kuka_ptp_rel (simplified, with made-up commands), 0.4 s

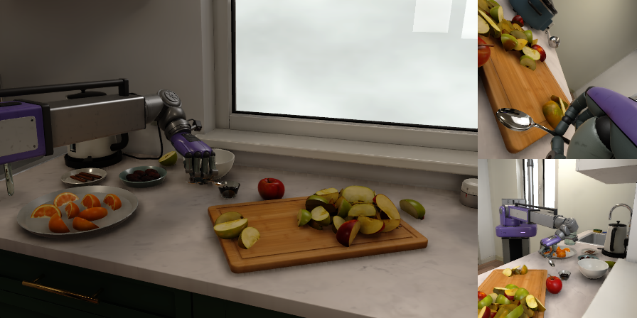R joints -37 87 223 -49 -103 94, 665 281 75, -2 -28 -96, 44 -87 24, 0, tips 17 38 104, 19 54 103, 7 32 70, -7 28 64, -17 31 57. Torso joints 695. Camera 446 -675 470, 29 90 -32, 95 -31 0

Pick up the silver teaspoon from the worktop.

PTP_REL {A1 -1.02, A2 -0.49, A3 9.0, A4 -6.95, A5 4.29, A6 -13.56}
